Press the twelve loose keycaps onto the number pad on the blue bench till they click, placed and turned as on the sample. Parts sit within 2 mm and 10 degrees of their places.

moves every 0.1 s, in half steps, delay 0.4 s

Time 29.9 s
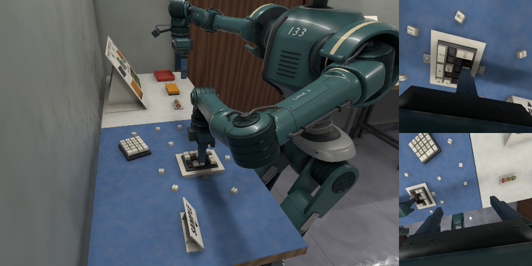C530 R484575493500600501476500597110e513538560 L505626423500600500524500403000e524561351

L578502416499452499500
L575508419499452499500
L559524437499458499500
L538538459500466500500
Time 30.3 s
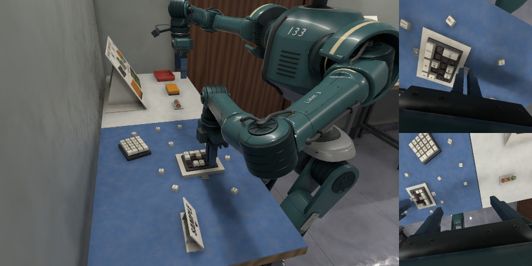C530 R484574493500600500476500597110e513538560 L513622413500600500544500410014e530559342

L518536481500478500500
L504524493499486499500
L500512500
L500504500500498500500
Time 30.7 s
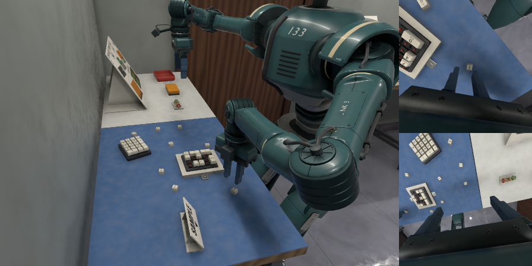C530 R484574493500600500476500597110e513537560 L528625398500600500571500429030e547560327

hold
hold
hold
hold
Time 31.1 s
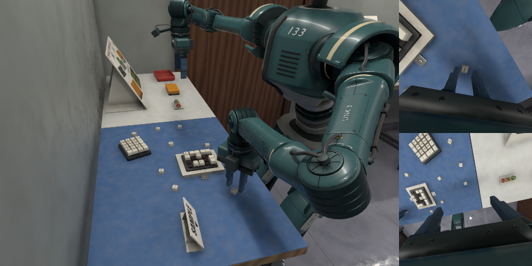C530 R484574493500600501476500597110e513537560 L529630396500600500577500436030e551563325

hold
L500512503
L498522504500502500500
L498524504
L499520501500500500494
L500512500
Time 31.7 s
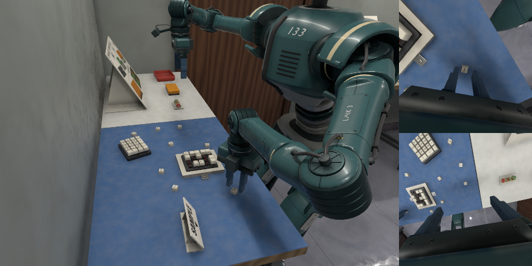C530 R484574493500600501476500597110e513537560 L529630396500600500577500436030e551563325

L500504500500500500484
L500504500
hold
hold
